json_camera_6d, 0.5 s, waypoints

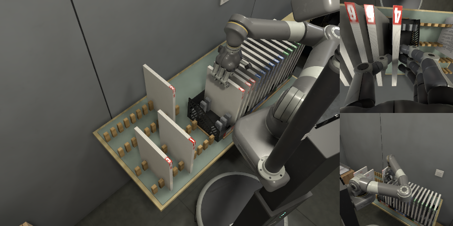R 254 -160 1264, -1 59 80, -74 53 -41, 16, tips 0 -23 175, 30 17 177, 0 17 178, -30 17 177. Base. Camera 1261, -2 -58 -82
{"arm": {"position": [0.254, -0.160, 1.264], "rotation": [0.672, 0.601, -0.432, -0.740, 0.534, -0.409], "gripper": 0.016, "thumb": [0.000, -0.023, 0.175], "index": [0.030, 0.017, 0.177], "middle": [0.000, 0.017, 0.178], "ring": [-0.030, 0.017, 0.177]}, "base": [0.000, 0.000, 0.000]}

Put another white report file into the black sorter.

{"arm": {"position": [0.252, -0.165, 1.254], "rotation": [0.673, 0.599, -0.434, -0.739, 0.528, -0.417], "gripper": 0.018, "thumb": [0.000, -0.023, 0.175], "index": [0.030, 0.018, 0.177], "middle": [0.000, 0.018, 0.178], "ring": [-0.030, 0.018, 0.178]}, "base": [0.000, 0.000, 0.000]}
